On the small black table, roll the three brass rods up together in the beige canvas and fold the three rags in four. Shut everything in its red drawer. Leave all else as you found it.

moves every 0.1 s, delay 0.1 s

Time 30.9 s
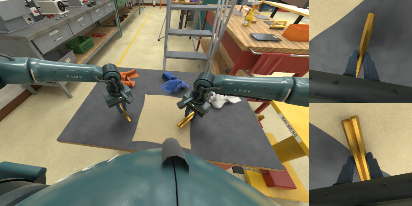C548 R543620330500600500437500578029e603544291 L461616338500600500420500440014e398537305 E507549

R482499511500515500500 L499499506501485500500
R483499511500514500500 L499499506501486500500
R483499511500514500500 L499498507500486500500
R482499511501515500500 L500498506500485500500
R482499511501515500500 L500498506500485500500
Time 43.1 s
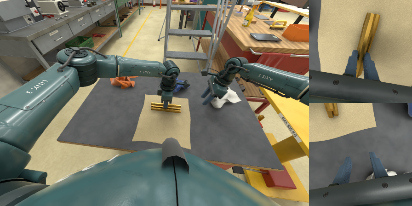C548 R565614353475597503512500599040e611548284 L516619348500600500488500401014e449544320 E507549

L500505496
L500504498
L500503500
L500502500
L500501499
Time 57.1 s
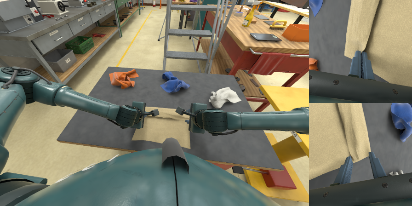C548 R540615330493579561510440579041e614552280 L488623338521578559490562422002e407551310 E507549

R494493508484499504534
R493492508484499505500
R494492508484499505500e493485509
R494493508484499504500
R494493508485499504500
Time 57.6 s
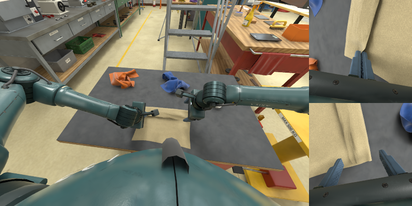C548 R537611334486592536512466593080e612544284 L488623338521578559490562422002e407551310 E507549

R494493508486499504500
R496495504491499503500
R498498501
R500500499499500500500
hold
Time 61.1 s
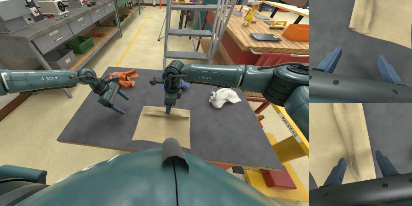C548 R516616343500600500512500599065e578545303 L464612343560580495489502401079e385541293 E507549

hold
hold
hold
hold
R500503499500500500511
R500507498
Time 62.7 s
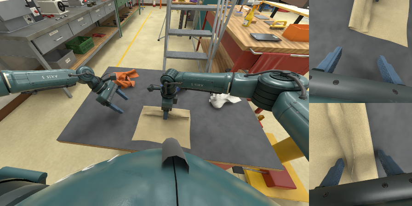C548 R515625343500600500512500599070e576550303 L463612344561579493488500401079e385542293 E507549

R501500503500501500494
R500500503500500500494
R501500503500500500494
R500500503500500500494
R500500503500500500494
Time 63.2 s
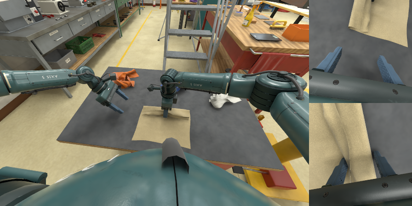C548 R516625344500600500513500599058e575550304 L463612344561579493488500401079e385542293 E507549

R500500503500500500494
R500500502500500500494
R500500502501500500494
R500500501501500500494
hold
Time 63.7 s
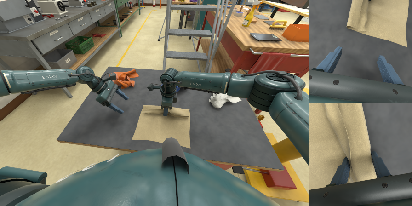C548 R516625345500600500513500599046e575550304 L463612344561579493488500401079e385542293 E507549

R501500501500500500494
hold
hold
R500500500
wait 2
R500498500506500499500
R500496500512500498500
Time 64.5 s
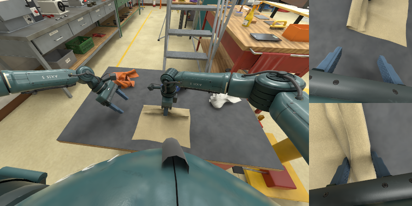C548 R516625345500600501513499599046e575549304 L463612343561579493488500401079e385542293 E507549

R501495500514500498500
R500494500514500499500
R500493499514500499500
R500493499514500498500 L500500500500500501492
R500493499514500498500e501489501 L504498502498501504500
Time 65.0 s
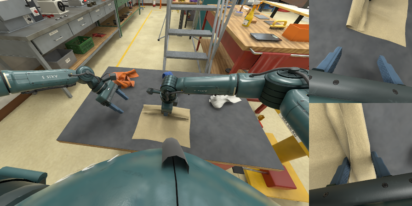C548 R516623345503596527512473595045e580545303 L463612343561579493488500401079e385541293 E507549

R500497498514500498494e499493501 L508496504497501506500
R500497499514500498494 L510496505497501508492
R501498499510500498500 L507497503498501506500
R500499499505500499494 L503499501499500503492
hold
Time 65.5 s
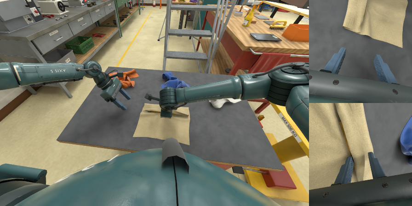C548 R516621345506588548511452587034e580544303 L467611345553584488486495401063e390539299 E507549

R500500500500500500494 L500500500500500500492
hold
R500500500500500500494
hold
R500500500500500500494
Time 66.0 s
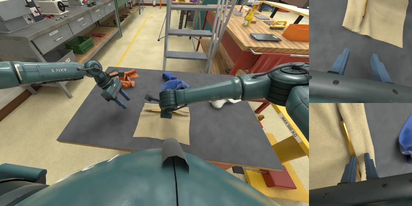C548 R516621345506587549511451586017e580544303 L467611345552584489487495401047e390539299 E507549

hold
R500500500500500500497
R500499500499499500540
R500495499497495498540
R500491498495492496540
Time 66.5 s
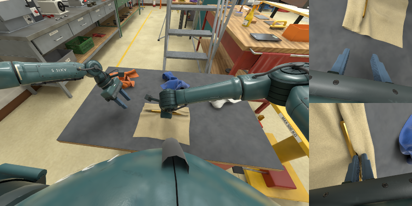C548 R516621344506587548510451587010e580543303 L467611345552584488487495401047e390539299 E507549

R500489497493490496540
R500490498493489496540
R500494500494486496540
R500498502494484496540
R500500503495483496540
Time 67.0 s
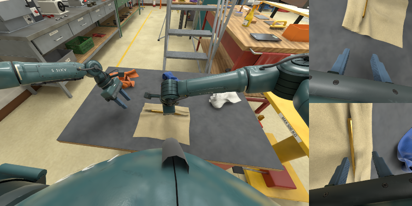C548 R516616344504592540489461591055e581538303 L467611345552584488487495401047e390539299 E507549

R500500503495482497500
R500500503495482497500
R500499503495482497500
R500500502495482496500
R500500503495482496500
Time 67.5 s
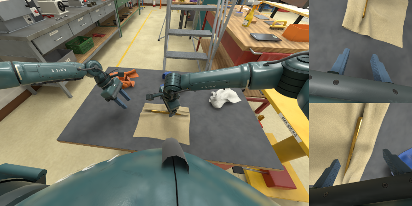C548 R516616345498596529454473585095e582536303 L467611345552584488487495401047e390539299 E507549

R500500502495483497500
R500500502495483497500
R500500503495482497500
R500500503495482496500
R501500502495483496500
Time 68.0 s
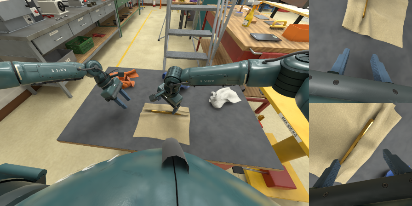C548 R516616347497598519427484567095e580537303 L467611345552584489487495401047e390539299 E507549

R501500502495483497500
R500500503495482497500
R500500503495482496500
R500500502495482496500
R500501502495483497500
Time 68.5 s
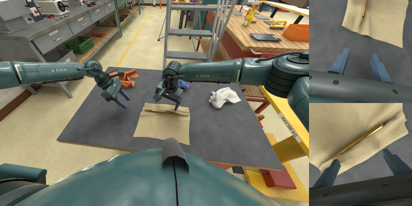C548 R516616348499600510410495543095e577538304 L467611345552584489487495401047e390539299 E507549

R500504502496485498500
R500507501497488500500
R500508500497488500500
R501508500497490500500
R500508500498494500500
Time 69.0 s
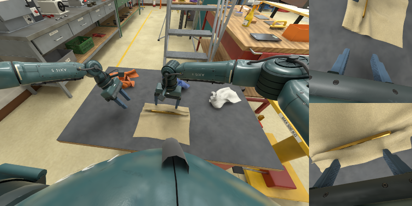C548 R516619349500600501401500515095e573542305 L467611345552584489487495401047e390539299 E507549

R500507500
R500507501
R500506501
R500504500
hold
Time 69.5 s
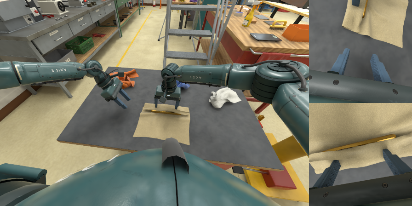C548 R516622349500600500401500512095e572543305 L467611345552584489487495401047e390539299 E507549

hold
R500502497
R499502494
R499502492
R499502493
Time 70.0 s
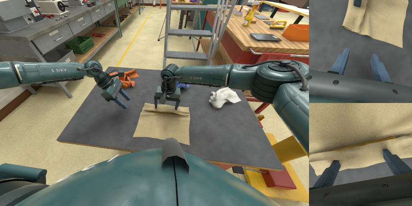C548 R516622347500600500401500512095e573543305 L467611345552584489487495401047e390539299 E507549

R500502493
R500502493e502495500
R500502493e502496500
R499502493
R499502492
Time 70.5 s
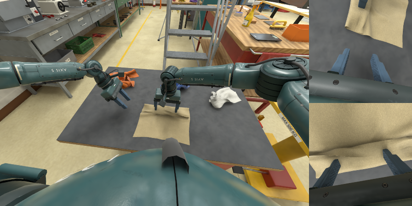C548 R516622344500600500401500512095e574541305 L467611345552584488487495401047e391539299 E507549

R499502492
R499502492
R500502493
R500502493
R499503493
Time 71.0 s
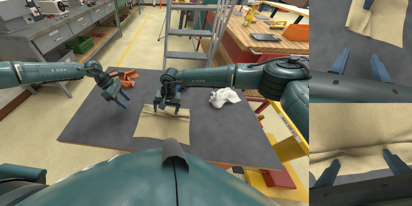C548 R515622340500600500401500512095e576541305 L467611345552584489487495401047e390539299 E507549

R499504494
R499504493
hold
hold
hold
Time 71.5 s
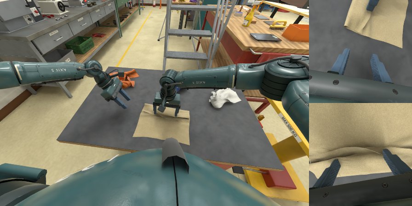C548 R515622338501600501401501512095e576540304 L467611345552584489487495401047e390539299 E507549

hold
hold
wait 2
R501498498
R501492498
R501487499
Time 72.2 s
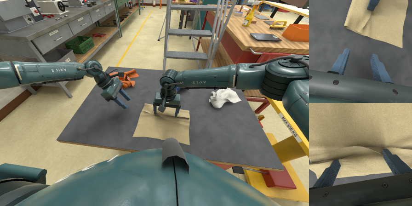C548 R515621338501600500401501512095e577540304 L467611345552584488487495401047e390539299 E507549

R502487498500501501494 L500500499500500500492
R505491494500507501500 L502501495501500502500
R508497490499513501494 L504501490501500504492
R510499487499516501500 L506501488502500504492
R510499487499516501494 L506501489502500504494
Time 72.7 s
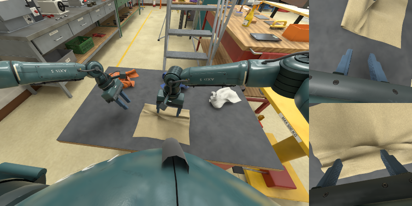C548 R518617334499600500404499528085e582537303 L468611342549587490487496401031e390537299 E507549

R510499487499516501500 L505502488501500505500
R510500487499516502494 L505502488501500505500
R510500487499515502500 L505501488502500504500
R510499487499515501494 L505501488502500504500
R510499487499516501500 L505502488501500505500
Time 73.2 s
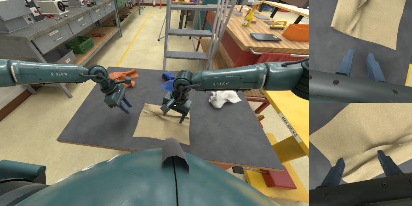C548 R524617326495600499417497555067e591536299 L471612335541591493487498401030e391535299 E507549

R510500487500516501494 L506502489501500505500
R510500487500516501500 L506502488501500505500
R510499487499515501494 L505501488502500504500
R510499487499515501500 L505501489502500504500e507492505
R510499487499516501494 L505502489501500505500
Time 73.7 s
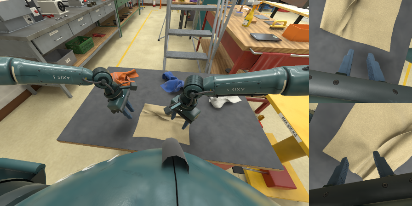C548 R529616320493600500434496575055e597535296 L474613329534594495488499401030e392533301 E507549

R510500487499516502500 L506502488501500505500
R509500487499515502494e513497491 L506502488501500504500
R507502488499516501500 L506504488501500504500
R504503491499516501494 L507506487501500504500
R502505491498516501500 L507507488500500504500
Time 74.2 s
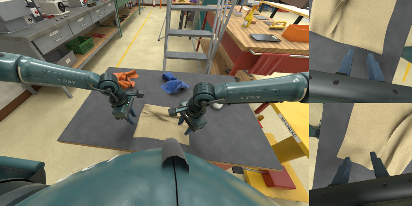C548 R533618313490600501463495593037e605536291 L477616322525597497488500401030e398530305 E507549

R502505491498516501493 L507507488500500504500
R502505491498516501500 L506507488501500504500
R502505491498515501500 L506507488501500504500
R502504491498516501500 L507507488500500504500
R502504491498516501500 L507507488500500504500
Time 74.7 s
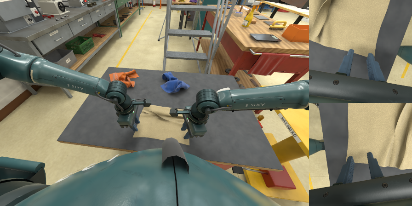C548 R534620309489599501489498599030e607538289 L481619316518598498488500401030e403530309 E507549

R502505491498515501500 L507506489501500504500
R502505492499515501500 L507506489501500504500
R501503495499510500500 L504504493500500503500
hold
R500500500500500500500 L500500500
